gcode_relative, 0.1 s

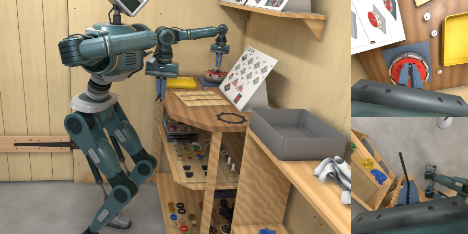R 382 -356 1027, 0 0 -100, -99 -13 0, 4. L 419 594 973, 0 -1 -100, -100 0 0, 8. Base. Camera 758 -1472 1388, -25 90 -35, 95 30 7

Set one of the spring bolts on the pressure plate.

T1 G91 G1 X0.0 Y0.0 Z0.0 A0.0 B0.0 C0.0 S0.5
T2 G91 G1 X1.3 Y5.8 Z2.6 A0.3 B0.3 C10.9 S0.0
